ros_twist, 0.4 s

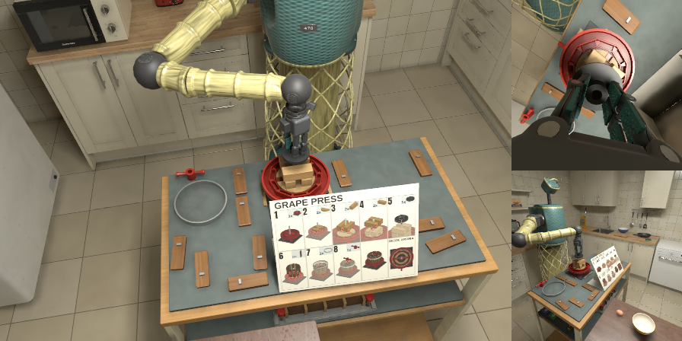R 638 -24 1096, 0 -1 -100, 83 56 0, 33. Base. Camera 1598 35 2110, -64 -13 -76, -11 99 -8

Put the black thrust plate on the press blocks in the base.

twist: {linear: {x: 0.000, y: -0.002, z: -0.079}, angular: {x: 0.00, y: 0.00, z: 0.00}}
gripper: {position: 0.024}
cmd_vel: {linear: {x: 0.000, y: 0.000}, angular: {z: 0.000}}
